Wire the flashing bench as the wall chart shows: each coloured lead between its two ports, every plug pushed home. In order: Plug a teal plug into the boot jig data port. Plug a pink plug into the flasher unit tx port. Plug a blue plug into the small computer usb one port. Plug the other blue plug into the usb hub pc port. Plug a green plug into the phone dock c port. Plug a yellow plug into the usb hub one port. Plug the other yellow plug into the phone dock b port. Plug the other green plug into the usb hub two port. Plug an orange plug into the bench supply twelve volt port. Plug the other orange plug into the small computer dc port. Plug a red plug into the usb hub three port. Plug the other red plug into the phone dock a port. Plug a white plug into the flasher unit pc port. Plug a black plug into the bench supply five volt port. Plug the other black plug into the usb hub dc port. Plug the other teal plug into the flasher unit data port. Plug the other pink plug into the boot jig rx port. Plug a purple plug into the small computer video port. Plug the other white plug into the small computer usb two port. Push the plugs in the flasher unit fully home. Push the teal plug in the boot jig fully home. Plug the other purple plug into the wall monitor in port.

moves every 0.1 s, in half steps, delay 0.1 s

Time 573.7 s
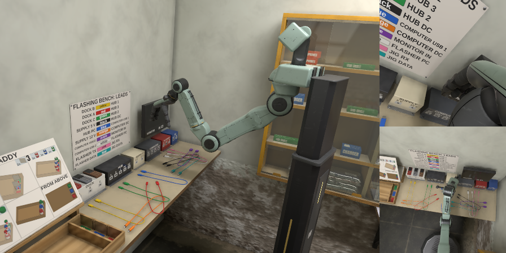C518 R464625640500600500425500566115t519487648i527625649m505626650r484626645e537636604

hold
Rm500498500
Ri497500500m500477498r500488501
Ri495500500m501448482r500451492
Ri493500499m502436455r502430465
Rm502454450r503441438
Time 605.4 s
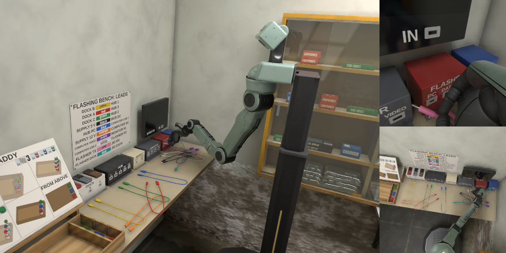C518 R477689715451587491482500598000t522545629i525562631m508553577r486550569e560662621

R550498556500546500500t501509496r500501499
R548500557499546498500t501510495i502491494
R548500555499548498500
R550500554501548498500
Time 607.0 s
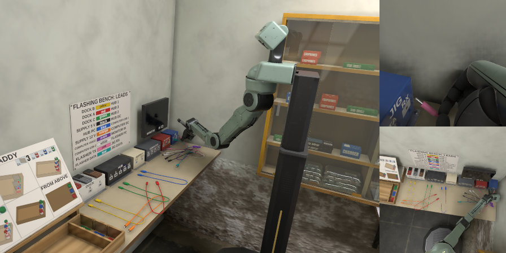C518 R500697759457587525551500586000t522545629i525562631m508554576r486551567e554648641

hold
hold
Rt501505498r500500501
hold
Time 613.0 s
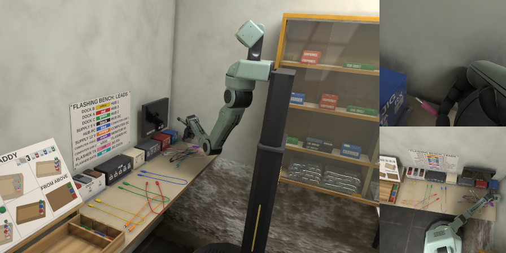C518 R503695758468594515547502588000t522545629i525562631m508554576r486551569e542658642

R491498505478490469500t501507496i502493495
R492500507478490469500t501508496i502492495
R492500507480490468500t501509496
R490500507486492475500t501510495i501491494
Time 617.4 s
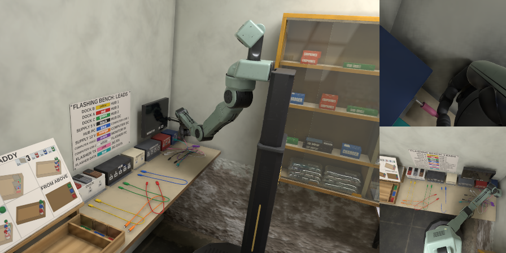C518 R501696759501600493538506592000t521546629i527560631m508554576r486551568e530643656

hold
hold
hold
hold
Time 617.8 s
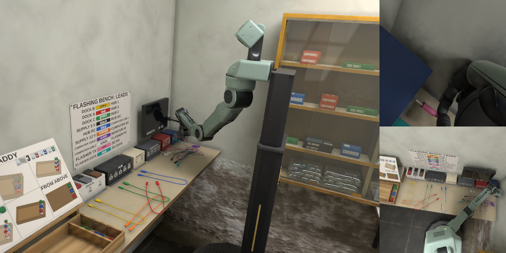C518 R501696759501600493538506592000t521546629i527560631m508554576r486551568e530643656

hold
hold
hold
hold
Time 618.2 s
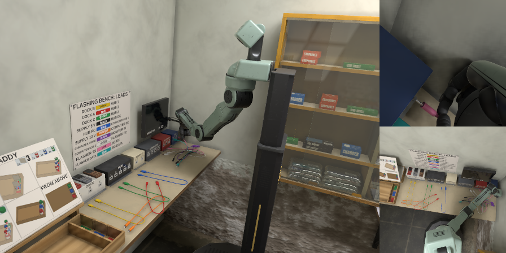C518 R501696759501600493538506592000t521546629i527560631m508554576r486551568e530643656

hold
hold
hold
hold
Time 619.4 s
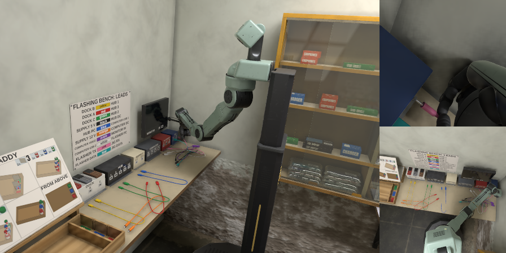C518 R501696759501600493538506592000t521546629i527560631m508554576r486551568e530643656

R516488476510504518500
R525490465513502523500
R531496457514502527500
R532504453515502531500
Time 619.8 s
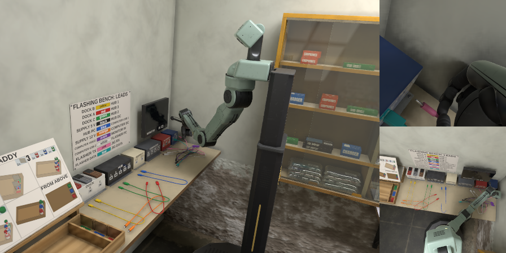C518 R503694755490599500539505592000t521546629i527560631m508554576r486551568e536652649

R532514453518502532500
R529526458518502532500
R519544473518502532500
R509552487517502530500
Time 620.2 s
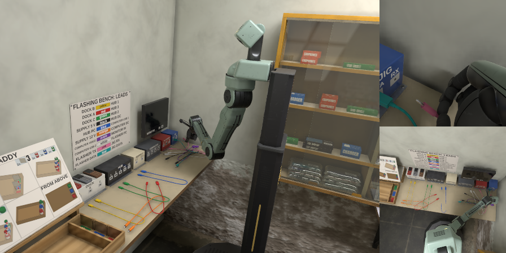C518 R509696746467594512539502592000t521546629i527560631m508554576r486551568e548664631

R503544495
R501530498504502505500
R500514500
Rt502509496
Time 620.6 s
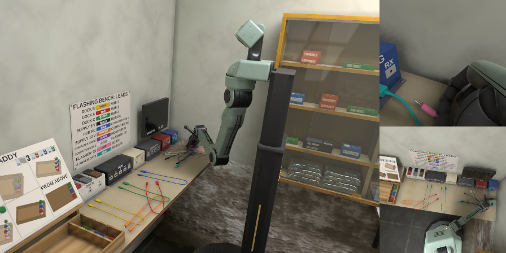C518 R510704746455587519540500592000t521546629i528561631m508554576r486551567e552667624

R499512498499500502500t502510495
hold
hold
R499512496t502509495
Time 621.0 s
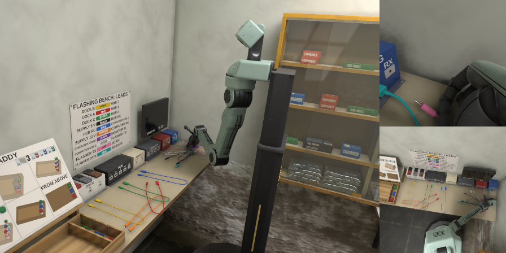C518 R510704746456587520540500592000t521546629i528561631m508554576r486551567e552667624

Rt501505497i499495495m500499503r500499502
Rt501497499i498505498m500500507r500498508
Rt501493501i498512500m500497510r501496509
Rt502492501i498514501m500499507r500499511
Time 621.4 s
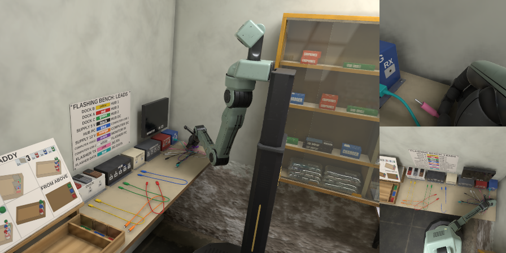C518 R510704745456588520540499592000t521546628i526562630m508553579r486549569e552667624

Ri498509501m500500507r500501509
Rt500498500r500501505
Rr500501505
Rr500502505
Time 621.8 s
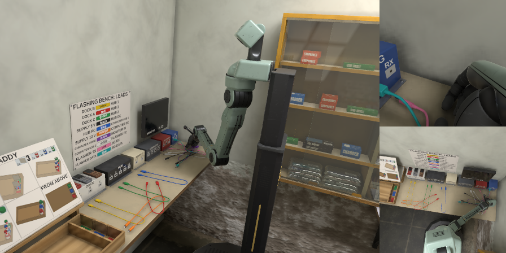C518 R510704745456588520540499591006t523538629i524575631m508552589r486547579e552667623

hold
R503508497
R514480492r500502501
R524456489
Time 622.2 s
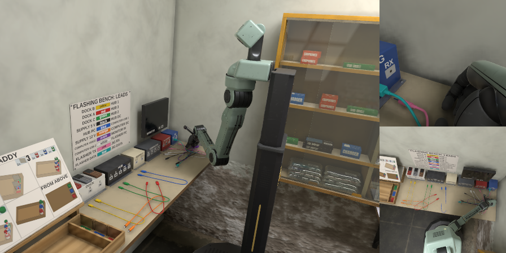C518 R510704745456588520540499591006t522538629i524575631m508552590r486549583e552667623

R517460493r500500498
R507486496r500499497
hold
hold
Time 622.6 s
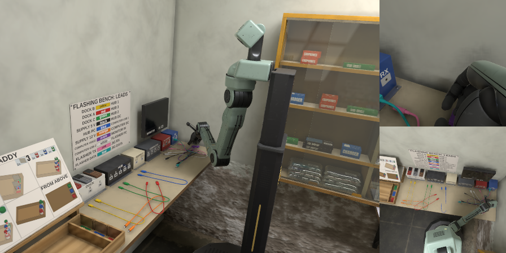C518 R513697744455587519540500592006t522538629i524575631m508552590r486549581e554668622

hold
hold
hold
hold
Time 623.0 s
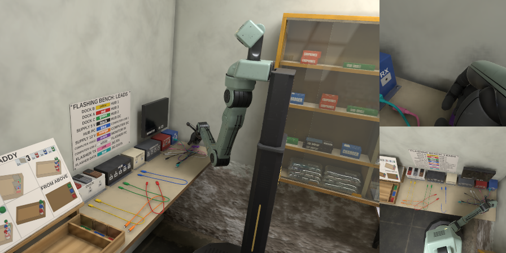C518 R513697744455587519540501592006t522538629i524575631m508552590r486549580e554668622

hold
hold
hold
hold
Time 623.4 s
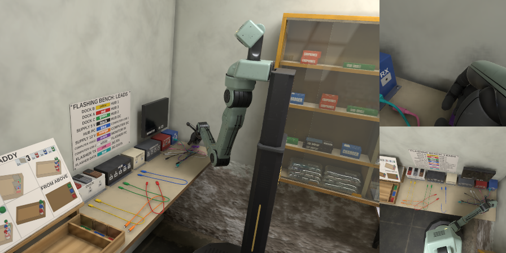C518 R513697744455587519540501592006t522538629i524575631m508552590r486549580e554668622

hold
hold
hold
hold
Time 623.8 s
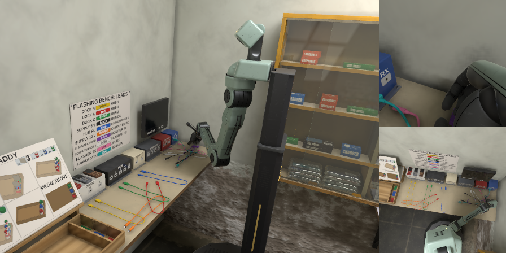C518 R513697744455587519540501592006t522538629i524575631m508552590r486549580e554668622

hold
hold
hold
hold
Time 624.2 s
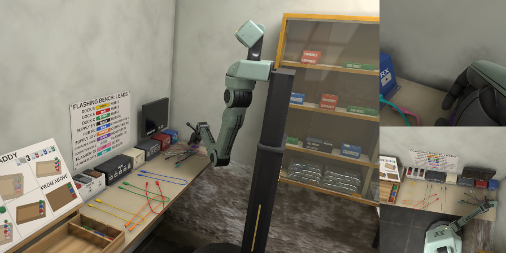C518 R513697744455587519540501592006t522538629i524575631m508552590r486549580e554668622

hold
hold
hold
hold
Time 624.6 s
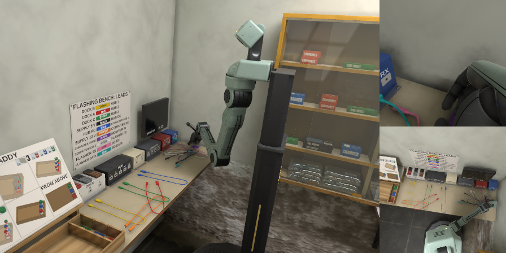C518 R513697744455587519540501592006t522538629i524575631m508552590r486549580e554668622

hold
hold
hold
hold
hold
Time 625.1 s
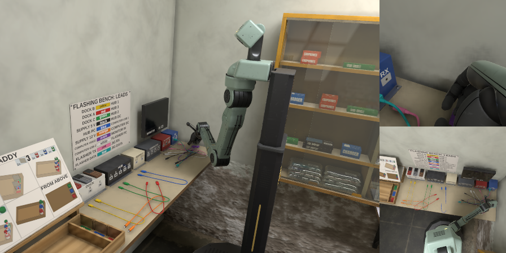C518 R513697744455587519540501592006t522538629i524575631m508552590r486549580e554668622

hold
hold
hold
hold
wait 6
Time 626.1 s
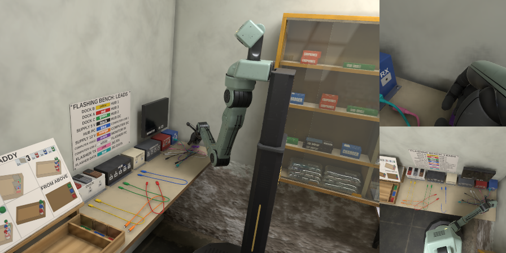C518 R513697744455587519540501592006t522538629i524575631m508552590r486549580e554668622

hold
hold
hold
hold
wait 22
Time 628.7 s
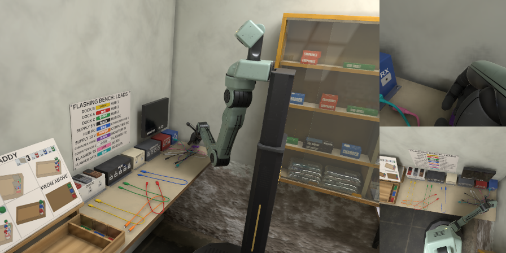C518 R513697744455587519540501592006t522538629i524575631m508552590r486549580e554668622

hold
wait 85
R496496501
R483484511496502501500t500501499
R466478520495504504500t500503498i500497498m500500498r500500498
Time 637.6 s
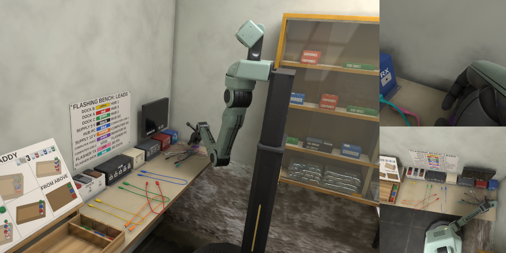C518 R513697744455587519540501592006t522538629i524575631m508552590r486549580e553668623

R457496525493504504500t500500499i500499500m500501500r500499500
R459518523493504504500t500503499i500497499m500500499r500500499
R477516513496504501500t501505498i501495498m500500496r500500496
R493504504t501508497i501493497r500500496
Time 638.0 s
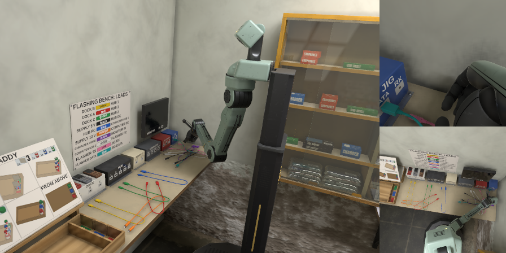C518 R504697748453587516543506590004t522540628i524573630m508553589r486548579e549665630

Rt500498501i500501501m500500502r500500502
Rt499496503m500500503
Rt499495503
Rm500500502
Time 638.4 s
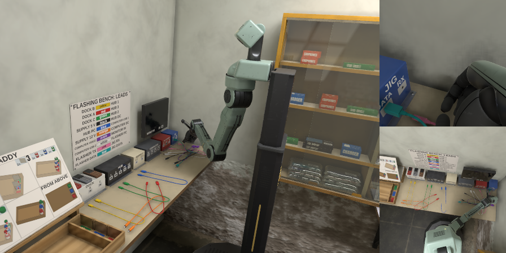C518 R503697749453587516544507590000t523542628i524571630m508552588r486548579e549664631

Rm500500501
hold
hold
hold
R488506516500502500500
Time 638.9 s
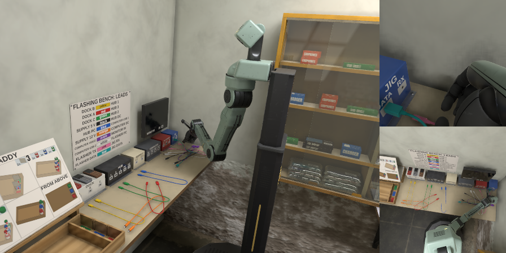C518 R503697749453587516544507590003t522540629i524572630m508552589r486549580e549664631

R480512531
R484518524500502500500
R496524507
R499520498
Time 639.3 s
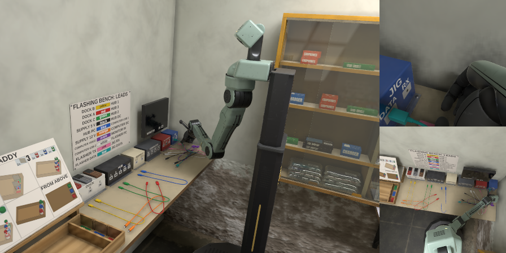C518 R500701753453587517545507589003t522540629i524572630m508552589r486549580e547662635

R498516494
R495512491
R495512489
R495512491
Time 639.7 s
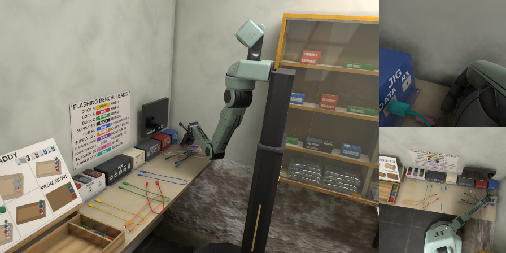C518 R500704752453587517545507589003t522540629i524572630m508552589r486549580e547663633

R498514492
R499510496
R499508498
R499506498500500500500t499498501
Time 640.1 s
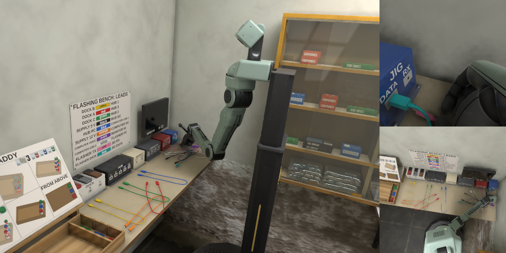C518 R499705751453587517545507589002t523542628i524572630m508552589r486549580e547663632

hold
Rt498497501
Rt498497502
hold
Rt498497502r500499500
hold
R499504498t497496502r501499500
R499498498t497496503
R495496497r500501500
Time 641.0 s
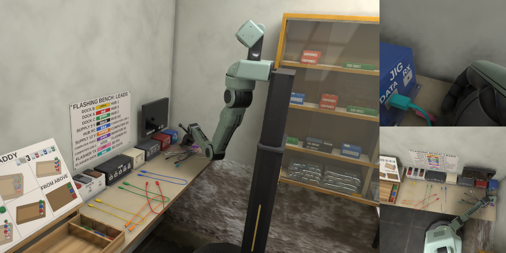C518 R499705751453586517545507589002t523541628i524572630m508552589r487548580e547663632

R488498493
R487502491
R493510496
R498512499
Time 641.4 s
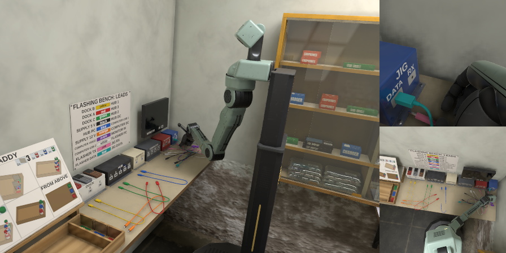C518 R498705750453587517545507589004t521539630i524572630m508552589r487549580e546664631

Rt500498501
hold
hold
hold
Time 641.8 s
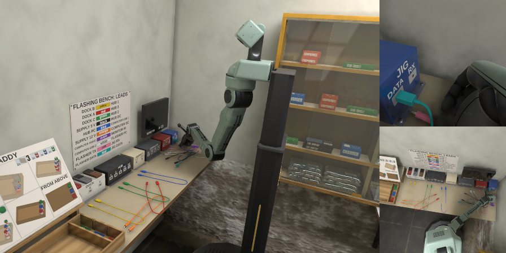C518 R497705749453586517545507589003t522540628i524572630m508552589r487549580e546664631

Rt500502501i500497501
Rt500504501i500496501
Ri500495500
Rt500503501i501494500
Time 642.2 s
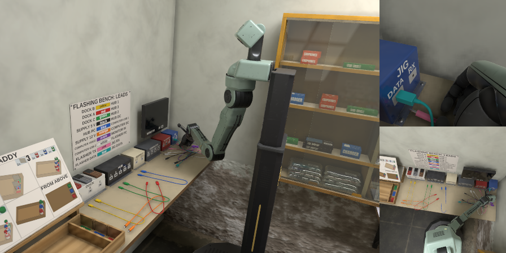C518 R497705749453586517545507589000t522542628i524570631m508552589r487549580e546664631

Rt500497501i501495500
Ri501495500
Ri500495499
Rt499499501i500498499
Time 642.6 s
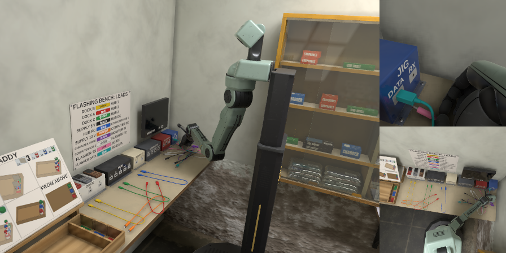C518 R497705749453587517545507589000t523543628i525564631m508552589r487549580e546664631

Rt499502500i500498498m500500499r500500499
Rt500505499i501497498m500500496r500500496
Rt500505499i501496498
Rm500500496r500500496
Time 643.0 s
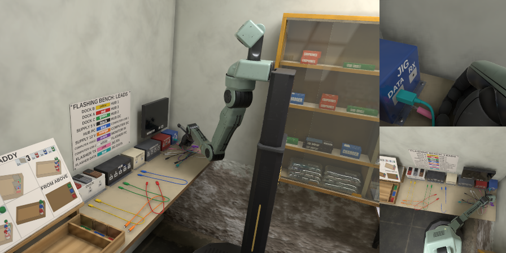C518 R497705749453587517545506589000t523544627i526561629m508552588r487549579e546664631

Rt499504499i500496498m500500496r500500497
Rm500500496r500500497
Rm500500496r500500497
Rm500500496r500501497
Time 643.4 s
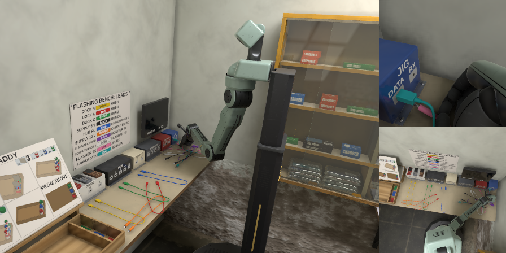C518 R497706749453587517545506589000t523545627i526560629m508552582r487549574e546664631

Rm500500496r500501497
R501504502t500506498i501495497r500501497
R502498506t500508498i501493496m500501498r500501497
R505492511m500501498
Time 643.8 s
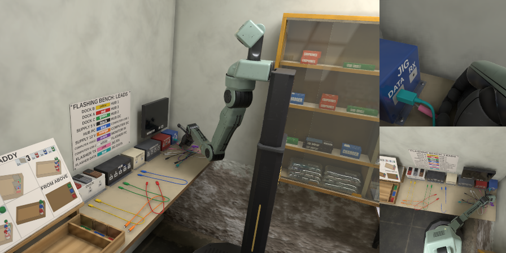C518 R497705749453587517545507589000t523545627i526560629m508553578r487550570e546664631

R511488522m500501498r500501498
R515484529t501508497i502492495r500501499
R515480529
R511478524t501508496
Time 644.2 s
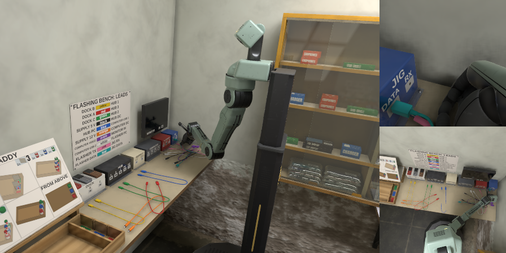C518 R499703753453587517545507589000t522546628i526560630m508554576r486551567e546662634

R508488512i502492495
R503498503
hold
Rt501508497i501495497r500501499
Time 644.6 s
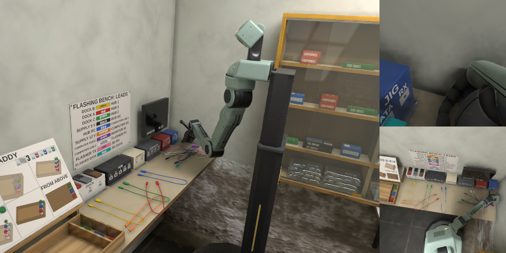C518 R501701757453587517545507589000t522546628i526560630m508554575r486551567e546661637

Rt500502499i500500499m500501498r500501498
Rt500500499i500502500m500500501r500500501
Rm500499503r500498503
Rm500499505r500498505
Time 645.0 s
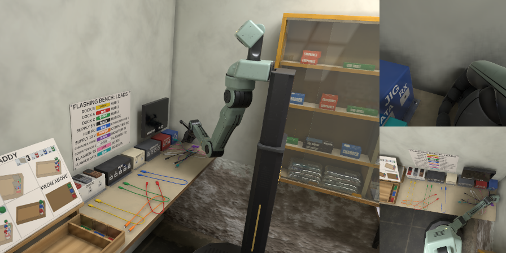C518 R501701757453587517545507589000t522546628i525562630m508554575r486552566e546661637

Rt500501500m500499505r500498504
Rt501505499i501496498
Rt501508497i501493496m499500500r500501500
Rt501507497i501493496m500501497r500501498
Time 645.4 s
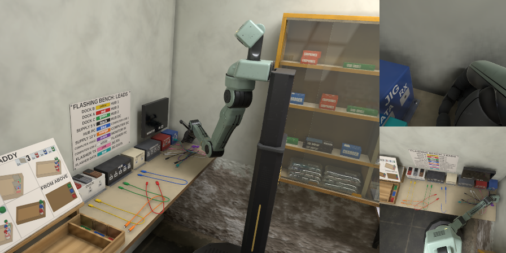C518 R501701757453587517545507589000t522546628i526562630m508553581r487550571e546661637

Rt500501499i500498499m500500497r500501497
Rt500499500i501500500m500501497r500501497
Rm500500501r500500501
Rm500500503
